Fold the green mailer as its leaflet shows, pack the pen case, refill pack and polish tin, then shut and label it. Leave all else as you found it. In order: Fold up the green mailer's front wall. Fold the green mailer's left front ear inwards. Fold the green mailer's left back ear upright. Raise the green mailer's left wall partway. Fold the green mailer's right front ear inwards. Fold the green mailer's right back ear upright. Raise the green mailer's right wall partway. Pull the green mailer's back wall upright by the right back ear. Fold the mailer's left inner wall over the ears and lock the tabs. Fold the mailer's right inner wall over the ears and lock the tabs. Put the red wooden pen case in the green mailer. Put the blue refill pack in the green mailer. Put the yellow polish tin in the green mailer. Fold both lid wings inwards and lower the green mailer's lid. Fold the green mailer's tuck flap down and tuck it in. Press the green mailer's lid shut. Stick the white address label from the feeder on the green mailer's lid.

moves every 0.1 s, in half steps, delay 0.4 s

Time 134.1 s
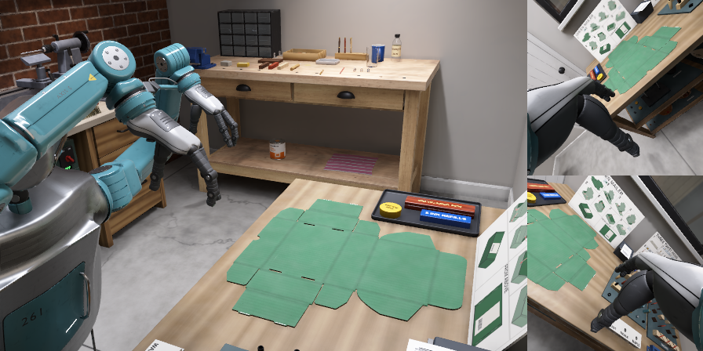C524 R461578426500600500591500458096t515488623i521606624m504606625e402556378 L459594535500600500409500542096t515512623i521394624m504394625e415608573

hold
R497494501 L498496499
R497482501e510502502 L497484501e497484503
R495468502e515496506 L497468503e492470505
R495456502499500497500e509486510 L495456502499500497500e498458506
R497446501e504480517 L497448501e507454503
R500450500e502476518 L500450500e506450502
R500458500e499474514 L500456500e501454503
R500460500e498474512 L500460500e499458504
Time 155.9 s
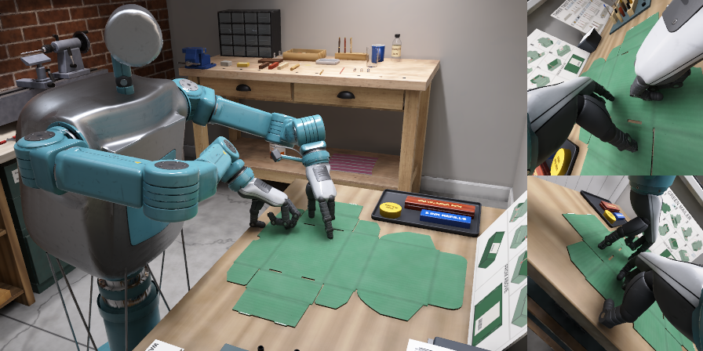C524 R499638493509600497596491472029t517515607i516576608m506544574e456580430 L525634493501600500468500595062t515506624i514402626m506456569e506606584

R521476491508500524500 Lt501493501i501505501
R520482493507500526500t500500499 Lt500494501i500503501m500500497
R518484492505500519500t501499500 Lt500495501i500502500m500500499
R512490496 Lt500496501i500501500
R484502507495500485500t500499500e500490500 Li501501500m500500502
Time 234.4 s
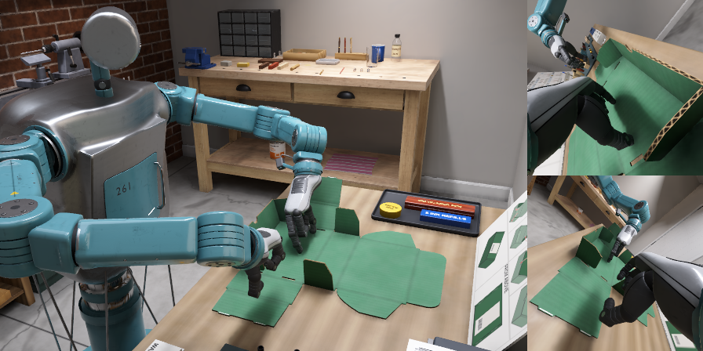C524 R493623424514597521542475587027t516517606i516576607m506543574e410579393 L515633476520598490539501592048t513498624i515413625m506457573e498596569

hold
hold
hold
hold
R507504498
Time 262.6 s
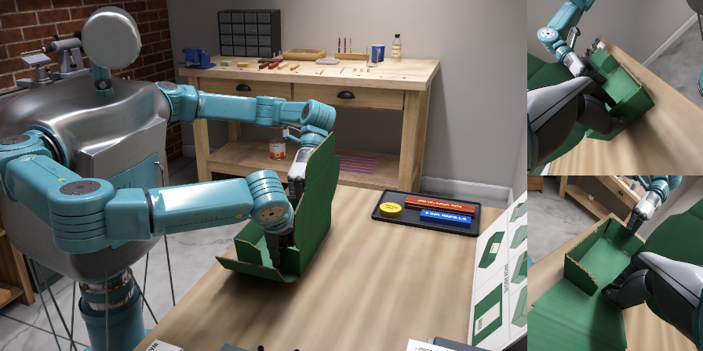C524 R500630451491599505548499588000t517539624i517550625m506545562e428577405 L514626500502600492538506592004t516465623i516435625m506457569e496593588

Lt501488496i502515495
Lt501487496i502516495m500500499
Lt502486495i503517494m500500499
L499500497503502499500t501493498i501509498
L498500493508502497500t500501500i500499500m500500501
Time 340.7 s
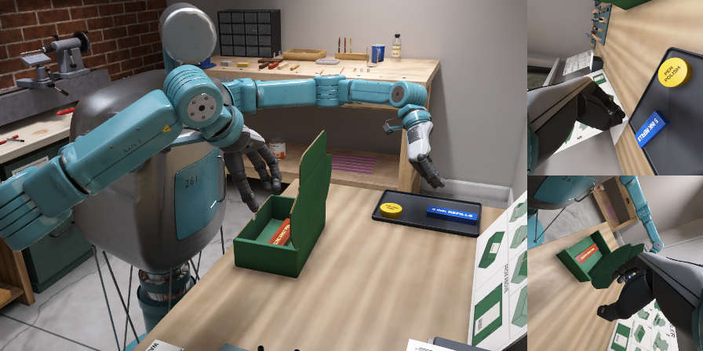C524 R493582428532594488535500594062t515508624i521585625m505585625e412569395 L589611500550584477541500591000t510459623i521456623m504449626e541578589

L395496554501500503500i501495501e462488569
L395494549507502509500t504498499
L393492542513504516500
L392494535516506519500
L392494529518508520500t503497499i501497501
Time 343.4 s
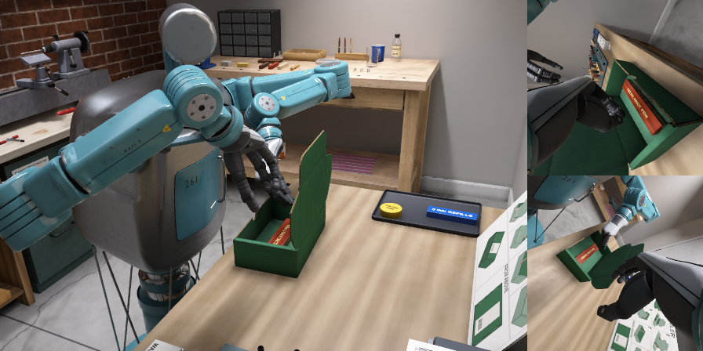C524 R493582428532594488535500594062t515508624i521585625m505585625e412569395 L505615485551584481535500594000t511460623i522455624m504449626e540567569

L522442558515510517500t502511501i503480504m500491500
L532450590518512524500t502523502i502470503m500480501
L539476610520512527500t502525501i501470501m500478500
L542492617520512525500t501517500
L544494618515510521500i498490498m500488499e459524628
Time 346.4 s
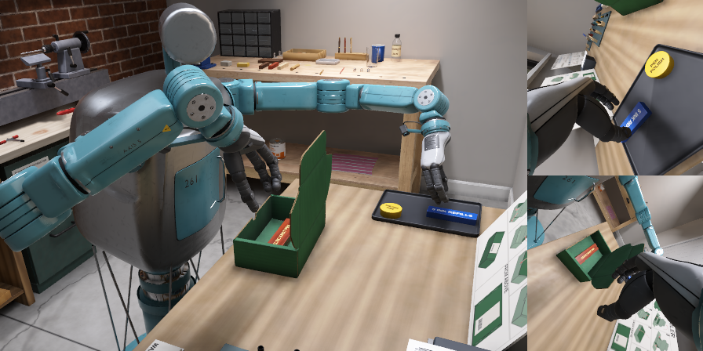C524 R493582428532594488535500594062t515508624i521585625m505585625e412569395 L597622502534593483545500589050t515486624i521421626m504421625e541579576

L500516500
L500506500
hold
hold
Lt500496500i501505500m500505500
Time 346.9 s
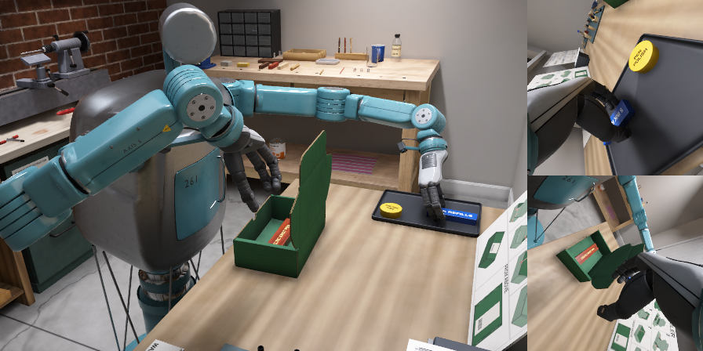C524 R493582428532594488535500594062t515508624i521585625m505585625e412569395 L597632502534593483544500590050t515486624i521421626m504421625e541585577

Lt500495500i501506500
Lm500505500
L501506503t500496500i500506500m500505500
L501506503502500501500t500496500i500506500m500505500
Lt500496500i500507500m500505500
Lt500496500i500507499m500505500
Lt500496500i500508499m500505500
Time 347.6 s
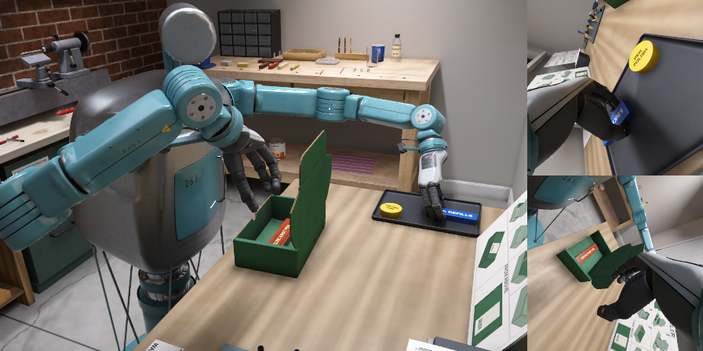C524 R493582428532594488535500594062t515508624i521585625m505585625e412569395 L597632502534593483544501590042t515482624i521425626m504426625e541585577

Lt500496500i500507500m500505500
Lt500501500m500500499
Lt500496499i500501499m500501499
Lt501492498i500503498m500502499
Lt501488498i500505498m500504499
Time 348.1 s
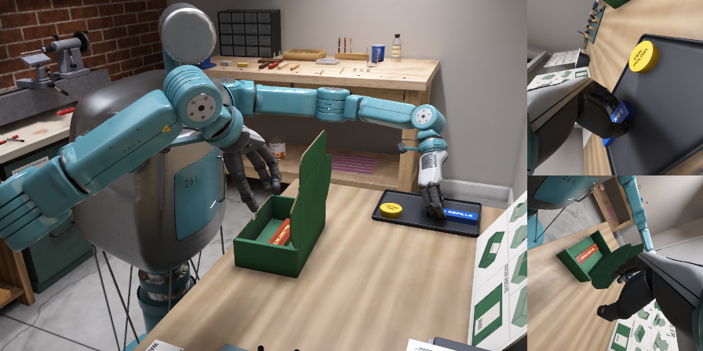C524 R493582428532594488535500594062t515508624i521585625m505585625e412569395 L597632502533593483544501590030t515477624i521432625m504432626e541585577

Li500506498
Li500507499
Lm500505499
hold
hold
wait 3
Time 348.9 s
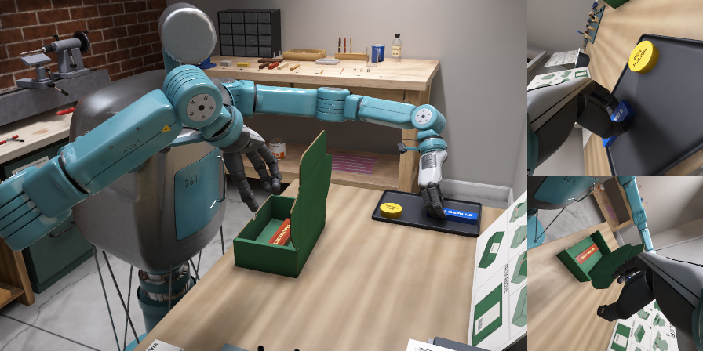C524 R493582428532594488535500594062t515508624i521585625m505585625e412569395 L597632502534593483544500590027t515476624i520434625m504433625e541585577

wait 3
L501502503
L499494502
L497482503
L495466502t500493499i500504499m501503499
L493454502e502472511
L490446503e501466513
L492450503
L495470502
hold
hold
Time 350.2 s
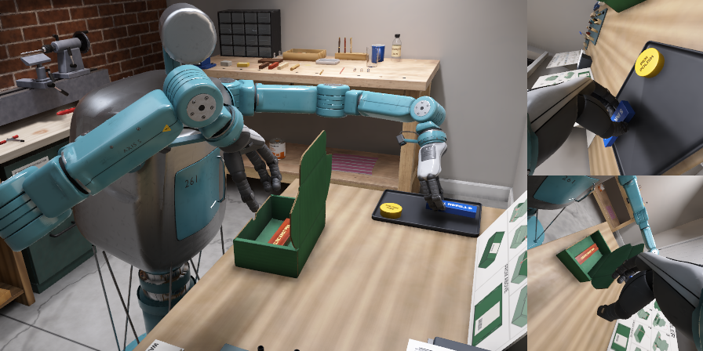C524 R493582428532594488535500594062t515508624i521585625m505585625e412569395 L596626503534593484544500590028t515476625i521434625m504434626e541582579

hold
L480478507
L458458514
L435456524
L416468529
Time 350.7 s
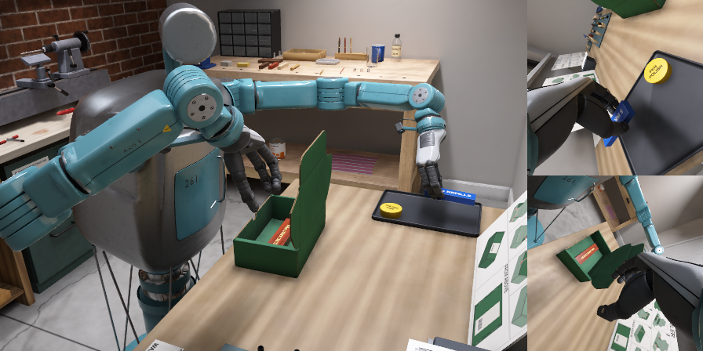C524 R493582428532594488535500594062t515508624i521585625m505585625e412569395 L594619503534593484544500590028t515476625i521434625m504434626e541578580

L403480533499498502500t500491498e479484586
L399492534499498502500t500490498i500505499e474486582
L396496535t500489497e474494573
L399496534499498502500i500506498e472496566
L399496534m500504499e470496559
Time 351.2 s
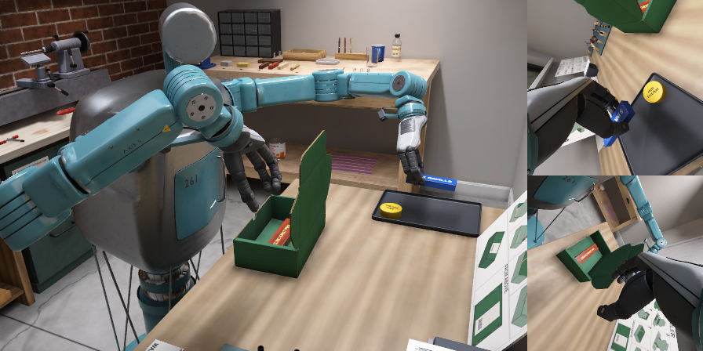C524 R493582428532594488535500594062t515508624i521585625m505585625e412569395 L581611508534593484544500590028t515476625i521434625m504434626e539575594

L397494533501498503500e470490550
L397496533505500504500
L400498532509502510500
L402496531513506516500
L404494527517508517500
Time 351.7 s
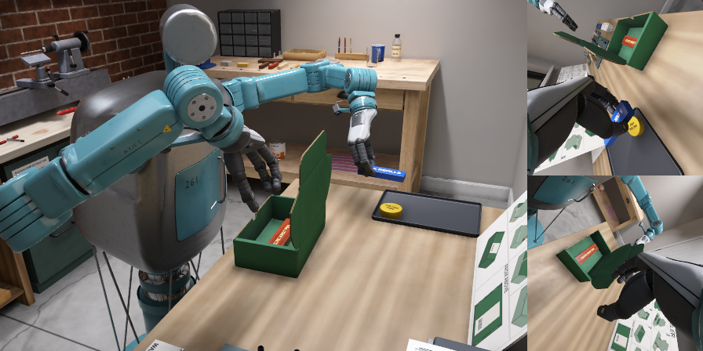C524 R494582428532594488535500594062t515508624i521585625m505585625e413569395 L554609517534593484542500591028t515476624i521434625m504433626e532572614

L402494509519508518500
L406496483517508517500e526468450
L424498447509502510500e537464422
L444498418500496500500t501492499i500505499e540466402
L453498405490492492500t501494499i500503499m500503499
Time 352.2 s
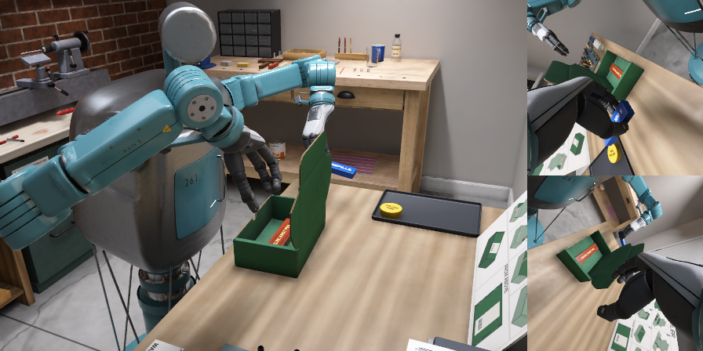C524 R493582428532594488535500594062t515508624i521585625m505585625e412569395 L527608526526596492544496590027t515476624i521434625m504433626e527570621

L459500400485490488500t501492499i500504499m500504499
L462500399482490485500t501491498i500505499
L465506403483488483500t501490498i500506499m500504498
L474530423486490486500
L483550444488494491500
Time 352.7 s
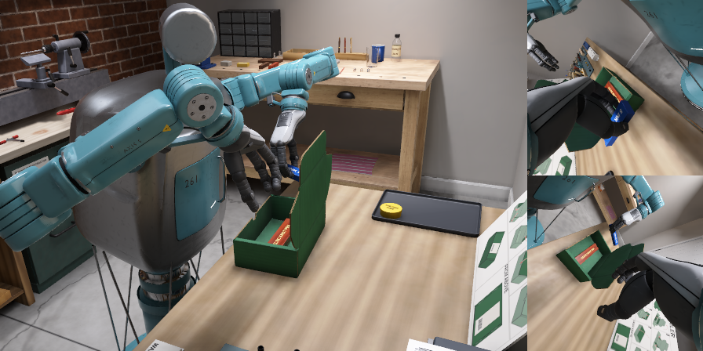C524 R493582428532594488535500594062t515508624i521585625m505585625e412569395 L507607511522598497544493590028t515476624i521434625m504433626e536562600

L495540470
hold
L500502500t500491498i500505499m500503499
Lt500493499i500504499
L502504501
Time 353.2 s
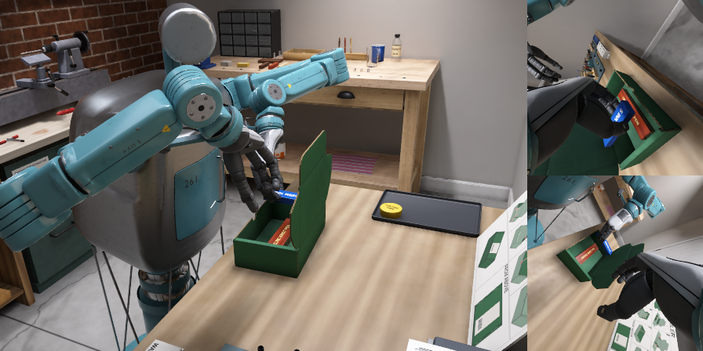C524 R493582428532594488535500594062t515508624i521585625m505585625e412569395 L499613489534593488536499593028t516476624i521434625m504433625e539560573

L505524498e504510501
L508544497
L505550498
L503544499
L500532500
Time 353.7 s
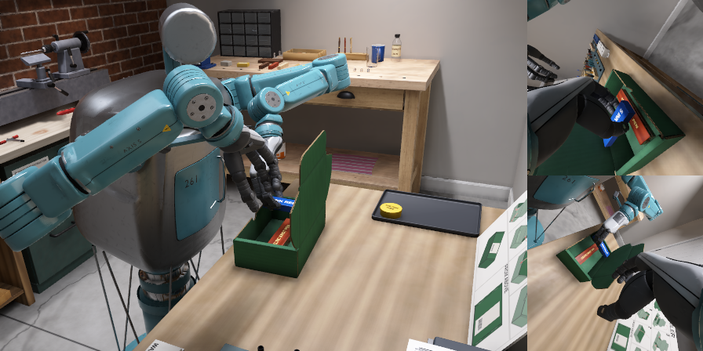C524 R493582428532594488535500594062t515508624i521585625m505585625e412569395 L499615488535593487535500594028t515476624i521434625m504433625e539562571

L500522500
L500512500
hold
Lt501491498
Lt501490498i499505499
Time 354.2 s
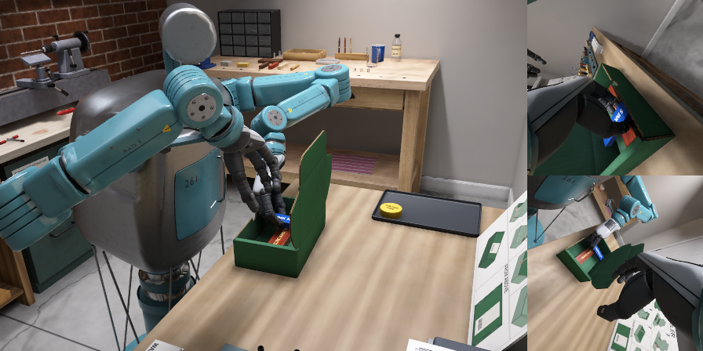C524 R493582428532594488535500594062t515508624i521585625m505585625e412569395 L500627487535593487535500594028t515476624i521434625m504433625e540570570

Lt501492499i500504499
Lt500498500i500501500m500501500
Lt500501500i500499500m500499500
Lt500501500i500498500m500498500
Lt500502500i500498500m500498500
Lt500502500i500498500m500497500
Lt500506500i500494500m500494500
Lt500510500i500488500m500489500
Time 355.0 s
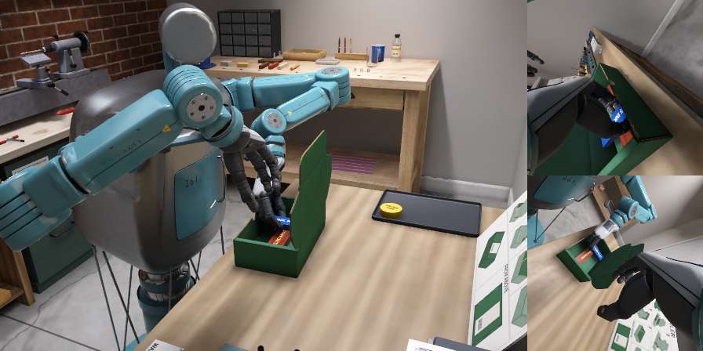C524 R493582428532594488535500594062t515508624i521585625m505585625e412569395 L500628487535593486536500593029t515477625i521433625m504433625e540571570

Lt500514500i500484500m500485500
Lt500514500i500481500m500484500
Li500488500
Li500495500
hold
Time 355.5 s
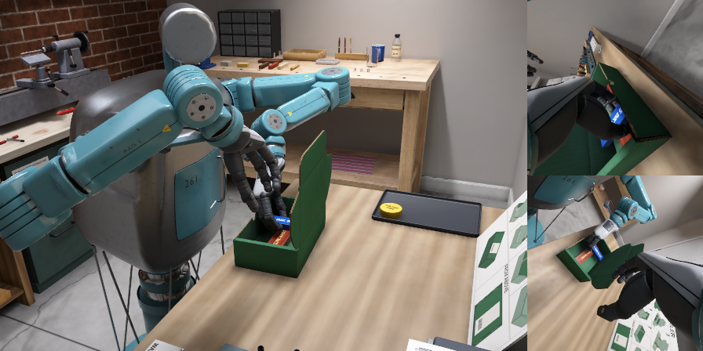C524 R493582428532594488535500594062t515508624i521585625m505585625e412569395 L500628487535593487536500593043t515483625i521426625m504426625e540571570

hold
hold
hold
hold
hold
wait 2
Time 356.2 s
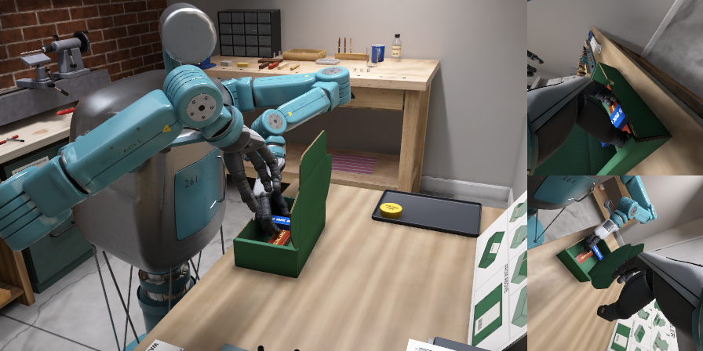C524 R493582428532594488535500594062t515508624i521585625m505585625e412569395 L500628487535593487535500593073t515497625i521409626m504410625e540571570

L500496500
L500482500
L500462500
L502440501
L505426508e488438519
L518424537505498504500e489440556
L531434568509498510500
L543460594513500516500
L550482608518500520500
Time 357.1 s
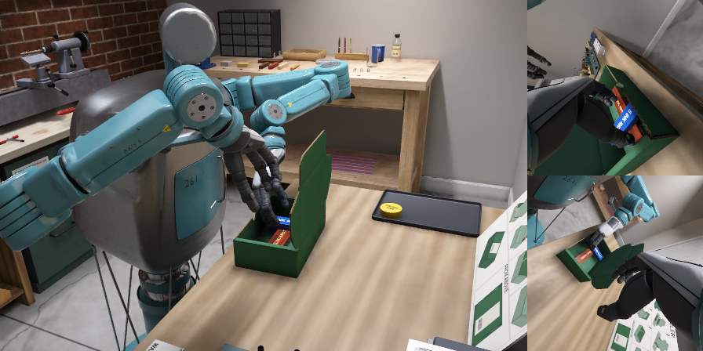C524 R493582428532594488535500594062t515508624i521585625m505585625e412569395 L501620487535593487536500593073t515497625i521409626m504410625e540565571

L554494614517500517500
L558498611513496511500
L573500595502490501500
L592502572491486490500
L609506534487484484500e466526560
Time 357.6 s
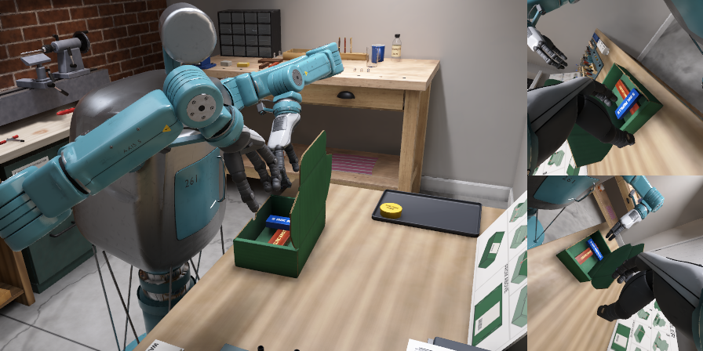C524 R493582428532594488535500594062t515508624i521585625m505585625e412569395 L509606507525597496535495594073t515497625i521409626m504410625e536559596

L617508496487484484500e491512518
L619510469491488490500e518508477
L616512455497492497500e535502449
L608516437500494500500e545496423
L596522424
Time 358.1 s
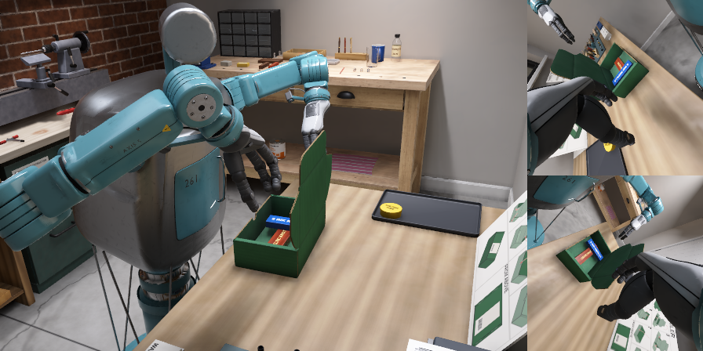C524 R493582428532594488535500594062t515508624i521585625m505585625e412569395 L531606528526596495527497596073t515497625i521409626m504410625e526568623

L575544428500498500500
L557564443500498500500
L532548467
hold
hold
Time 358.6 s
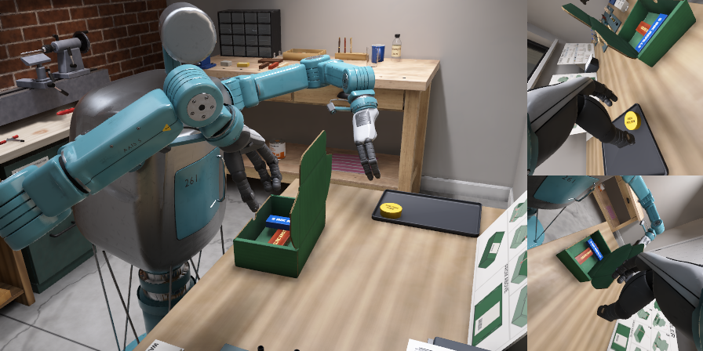C524 R493582428532594488535500594062t515508624i521585625m505585625e412569395 L561610514530595494520500598073t515497625i521409626m504410625e534569609

hold
hold
hold
hold
L499502497
